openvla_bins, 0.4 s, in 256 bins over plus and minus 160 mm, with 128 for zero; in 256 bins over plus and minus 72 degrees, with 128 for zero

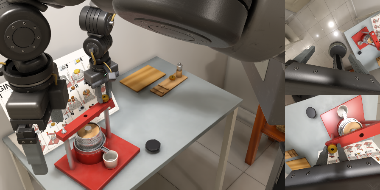R -133 7 1131, 2 79 61, -73 43 -53, 29. L -158 75 550, 3 79 61, 1 -61 79, 110. Base. Camera 909, -2 -79 -61

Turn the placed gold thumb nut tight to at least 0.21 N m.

128 128 128 128 136 134 43 128 128 128 128 128 128 255 128 128 128
